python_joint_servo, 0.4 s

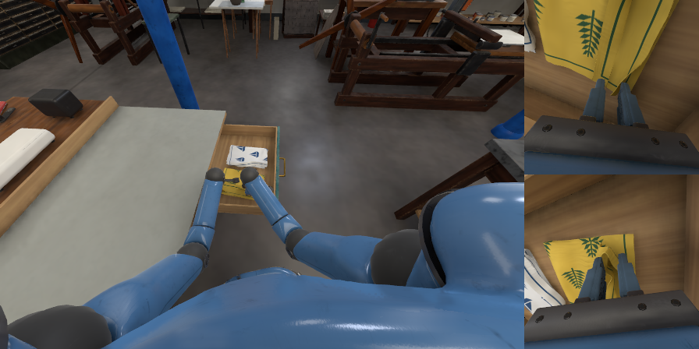R joints -22 17 80 -9 -87 -46, 553 -61 737, 21 -8 -97, -90 36 -23, 22. L joints -15 20 73 -10 -73 89, 624 115 735, 37 8 -92, -89 30 -33, 22. Torso joints 627. Base. Head -11 55. Camera 101 -14 1542, 56 -11 -82, -20 -98 0
right.servo_j([-0.387, 0.292, 1.397, -0.159, -1.520, -0.811])
right.gripper.move(0.022)
left.servo_j([-0.253, 0.342, 1.281, -0.181, -1.274, 1.556])
left.gripper.move(0.022)
torso.move(0.627)
base.move(0.000, 0.000, 0.000)
head.move(-0.197, 0.962)

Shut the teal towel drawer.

right.servo_j([-0.371, 0.309, 1.386, -0.070, -1.616, -0.827])
left.servo_j([-0.257, 0.382, 1.245, -0.184, -1.413, 1.533])
